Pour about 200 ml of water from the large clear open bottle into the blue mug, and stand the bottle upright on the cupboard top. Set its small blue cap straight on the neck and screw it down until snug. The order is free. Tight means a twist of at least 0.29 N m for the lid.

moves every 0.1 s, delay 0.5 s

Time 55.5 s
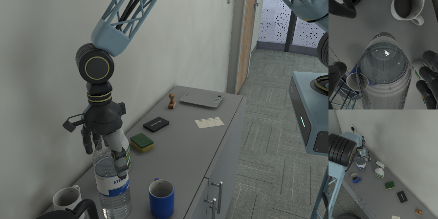C529 R459624405500600499447501585129t500423676i530575678m500575678r470575679e534472432

R502520500500529499500
R502520500500529499500
R502520500500530499500
R502521501500530499500
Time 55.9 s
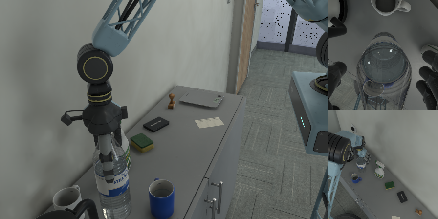C529 R459624405500600499492501600129t500423676i530575678m500575678r470575679e536471424

R502521500499529499500
R502520500499529499500
R503520501500528499500
R503521501500526499500
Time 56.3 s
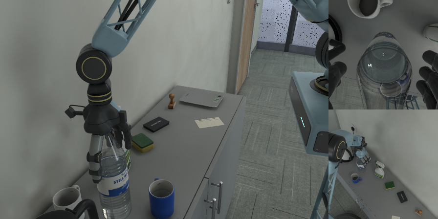C529 R459624405500600498533501594129t500423676i530575678m500575678r470575679e537470418

R503521500499522499500
R502521499499518499500
R502521499500512499500
hold
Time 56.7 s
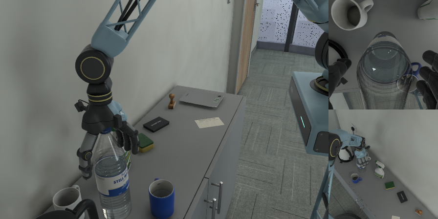C529 R459624405499600498569502573129t500423676i530575678m500575678r470575679e538470411

hold
R500509500500501499500
R502513499500502499500
R502510499
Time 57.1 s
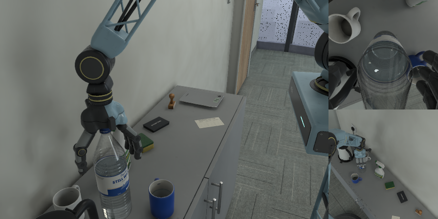C529 R459624405499600498586502552129t500423676i530575678m500575678r470575679e538471408

R503501500
R500488500
R500474500
R500460500
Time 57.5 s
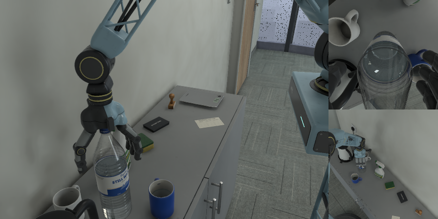C529 R459624405499600498586501551129t500423676i530575678m500575678r470575679e538470408

R500455500
R500454499
R502454499
R507455499
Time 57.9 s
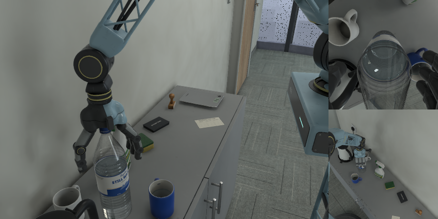C529 R459622405500600498587501549129t500423676i530575678m500575678r470575679e540469408

R511459498
R516466496
R518473494
R516482495e518488505
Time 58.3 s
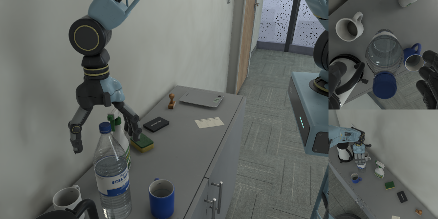C529 R459602405500600498587501549129t500423676i530575678m500575678r470575679e551459408

R512489497
hold
hold
R500501500
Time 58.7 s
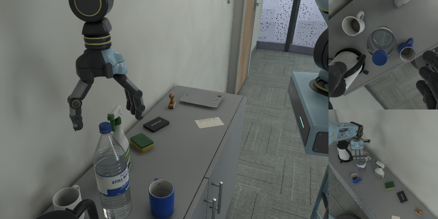C529 R465586404499600498587502549129t500423676i530575678m500575678r470575679e562452410

hold
hold
hold
hold
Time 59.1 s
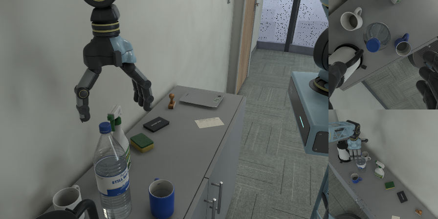C529 R469582402499600498587501549129t500423676i530575678m500575678r470575679e566449411

hold
hold
hold
hold
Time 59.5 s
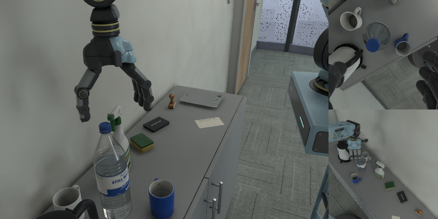C529 R469582403500600498587501549129t500423676i530575678m500575678r470575679e566450411

hold
hold
hold
hold
